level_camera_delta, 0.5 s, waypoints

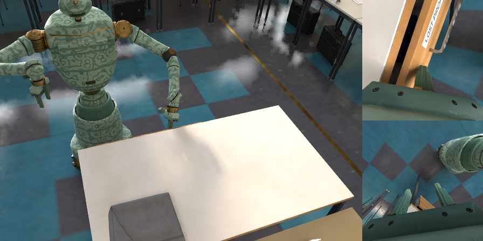R -671 1157 1294, 0 100 -2, 20 2 98, 60. L -15 1413 1345, -12 84 -53, -41 44 80, 0. Base. Camera 2150, 3 70 71, 100 -4 0

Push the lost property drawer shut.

R499500500500500500500 L502500494500500500500 B500499500
